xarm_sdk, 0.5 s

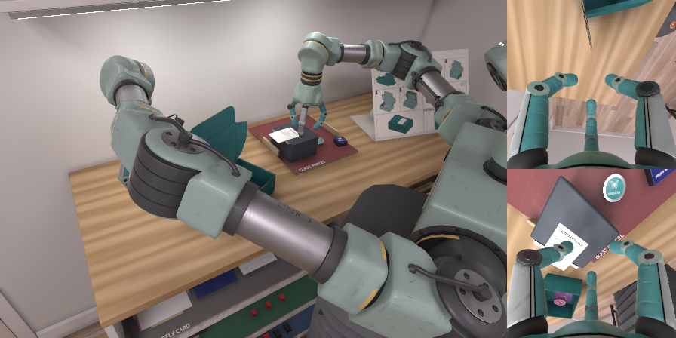R 502 -305 123, 0 0 -100, -98 22 0, 61, tips 0 -39 146, 33 19 146, -33 19 146. L 620 196 169, -3 0 -100, -94 -35 3, 48, tips 0 32 146, 28 -16 147, -27 -16 147. Base. Camera 117 521 650, 45 -65 -62, -81 -59 3
right.set_servo_cartesian([502.1, -304.7, 123.2, -179.9, 0.3, -102.7])
right.set_gripper_position(365)
right.move_thumb(0.0, -38.7, 146.1)
right.move_index(33.5, 19.4, 146.4)
right.move_middle(-33.1, 19.2, 146.2)
left.set_servo_cartesian([620.1, 196.5, 168.7, 178.2, 0.8, -69.8])
left.set_gripper_position(286)
left.move_thumb(0.0, 31.9, 146.4)
left.move_index(27.8, -16.1, 146.5)
left.move_middle(-27.3, -16.2, 146.7)
base.move(0.0, 0.0, 0.0)

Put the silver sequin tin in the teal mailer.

right.set_servo_cartesian([488.6, -407.9, 96.2, -179.8, -0.3, -82.3])
right.move_thumb(0.0, -38.8, 146.1)
right.move_index(34.1, 19.9, 146.3)
right.move_middle(-33.1, 19.3, 146.1)
left.set_servo_cartesian([619.9, 196.0, 168.9, 178.2, 0.8, -69.8])
left.set_gripper_position(289)
left.move_index(27.8, -16.1, 147.2)
left.move_middle(-27.4, -16.3, 146.6)
base.move(0.1, -0.3, 0.0)
